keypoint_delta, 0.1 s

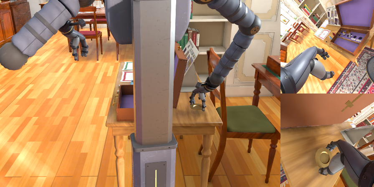R 311 700 1478, -1 100 1, -51 -1 86, 73, tips 16 2 124, 24 90 125, 6 89 125, -10 42 56, -22 42 51. L -290 365 1341, 0 100 0, -38 0 -92, 52, tips 15 -13 125, 23 -81 126, 6 -80 125, -10 -40 66, -22 -39 59. Base. Camera 742, -1 39 92, 100 2 0

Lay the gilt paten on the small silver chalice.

R500498500492500512507500487t501518500i499489500m500492499r500500500l501500500 L500500500t500500500m500500500r500500500l500500500 B500500500
